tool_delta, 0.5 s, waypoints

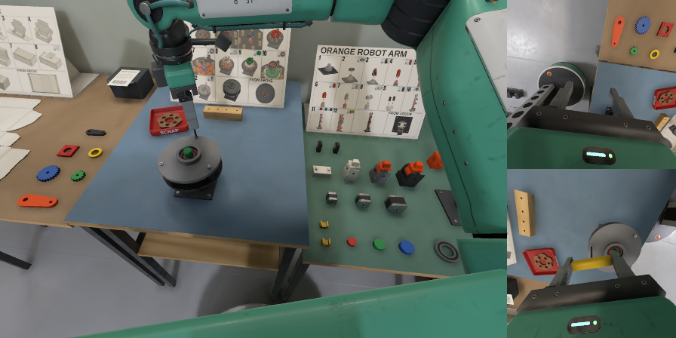R -140 303 416, 0 100 2, 32 2 -95, 71. L -439 250 213, 0 100 0, 13 0 99, 70. Base. Camera 486, 0 77 64, 100 0 0

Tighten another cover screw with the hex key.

R501499493500499455490 L500500500 B500500500
